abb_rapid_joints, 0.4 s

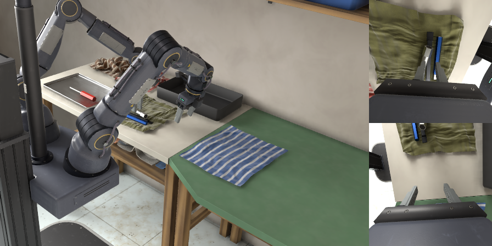R joints 17 25 12 96 -10 59 -91, 469 -237 95, 1 29 -96, 100 0 1, 68. L joints -24 44 9 94 -29 56 -37, 447 -4 52, 0 0 -100, -100 -6 0, 25. Torso joints 417. Base. Camera -753 -1172 919, 70 53 -49, 63 -77 7
T_ROB_R: MoveAbsJ [16.7,24.9,12.5,96.2,-9.8,59.1,-90.7], vmax, fine, tool0;
T_ROB_R: g_MoveTo 67.7;
T_ROB_L: MoveAbsJ [-24.0,44.2,8.7,93.9,-28.6,56.4,-36.6], vmax, fine, tool0;
T_ROB_L: g_MoveTo 24.6;
Set_torso [416.8];
Set_base [0.0,0.0,0.0];

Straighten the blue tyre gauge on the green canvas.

T_ROB_R: MoveAbsJ [21.1,21.4,13.2,99.7,-6.1,59.4,-95.9], vmax, fine, tool0;
T_ROB_L: MoveAbsJ [-25.7,44.3,8.6,97.2,-28.6,53.4,-33.1], vmax, fine, tool0;
Set_base [0.0,-0.3,0.0];
